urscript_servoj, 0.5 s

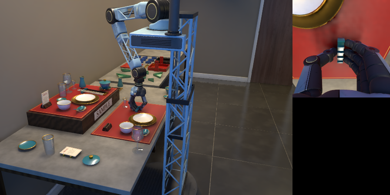R joints 35 92 -3 129 -7 -42 -30, 246 -155 31, 3 0 -100, 100 -1 3, 18, tips 0 -23 176, 30 18 178, 0 18 178, -30 18 178. Torso joints 904. Base. Camera -302 1575 826, 25 -90 -37, -96 -27 2
servoj([0.6155, 1.5988, -0.0565, 2.2439, -0.1144, -0.7329, -0.5160])
rq_move(225)
set_thumb([0.000, -0.023, 0.176])
set_index([0.030, 0.018, 0.178])
set_middle([0.000, 0.018, 0.178])
set_ring([-0.030, 0.018, 0.178])
set_torso([0.904])
set_base([0.000, 0.000, 0.0000])

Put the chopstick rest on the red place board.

servoj([0.6238, 1.5362, -0.0667, 2.2981, -0.1316, -0.7254, -0.5145])
rq_move(194)
set_thumb([0.000, -0.034, 0.176])
set_index([0.030, 0.029, 0.178])
set_middle([0.000, 0.029, 0.178])
set_ring([-0.030, 0.030, 0.178])
set_base([0.000, 0.000, 0.0003])
